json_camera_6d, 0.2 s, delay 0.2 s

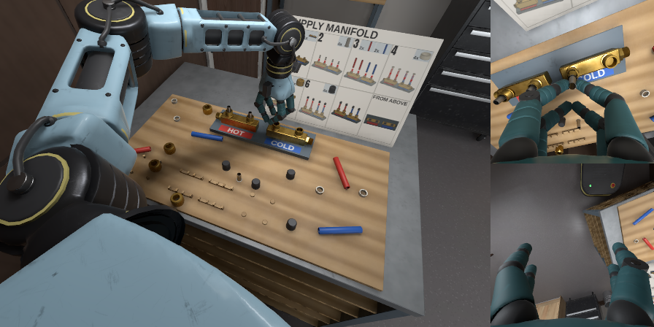R 503 130 153, 0 60 80, -72 -55 42, 112, tips 19 -66 131, 19 66 131, -19 66 131, -19 -66 131. L 77 -130 655, 0 61 79, 75 53 -40, 7, tips 19 12 130, 19 -11 131, -19 -7 129, -19 7 129. Base. Head 44 53. Camera 561, 0 -60 -80
{"right": {"position": [0.503, 0.130, 0.153], "rotation": [-0.691, 0.576, -0.436, -0.723, -0.550, 0.419], "gripper": 0.112, "thumb": [0.019, -0.066, 0.131], "index": [0.019, 0.066, 0.131], "middle": [-0.019, 0.066, 0.131], "ring": [-0.019, -0.066, 0.131]}, "left": {"position": [0.077, -0.130, 0.655], "rotation": [0.663, -0.594, 0.456, 0.749, 0.527, -0.402], "gripper": 0.007, "thumb": [0.019, 0.012, 0.130], "index": [0.019, -0.011, 0.131], "middle": [-0.019, -0.007, 0.129], "ring": [-0.019, 0.007, 0.129]}, "base": [0.000, 0.000, 0.000], "head": [0.763, 0.922]}

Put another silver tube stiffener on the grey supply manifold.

{"right": {"position": [0.503, 0.130, 0.153], "rotation": [-0.691, 0.576, -0.436, -0.723, -0.549, 0.420], "gripper": 0.112, "thumb": [0.019, -0.066, 0.131], "index": [0.019, 0.066, 0.131], "middle": [-0.019, 0.066, 0.131], "ring": [-0.019, -0.066, 0.131]}, "left": {"position": [0.079, -0.128, 0.660], "rotation": [0.663, -0.599, 0.449, 0.748, 0.527, -0.403], "gripper": 0.000, "thumb": [0.019, 0.008, 0.129], "index": [0.019, -0.005, 0.128], "middle": [-0.019, -0.006, 0.128], "ring": [-0.019, 0.005, 0.128]}, "base": [0.000, 0.000, 0.000], "head": [0.763, 0.922]}
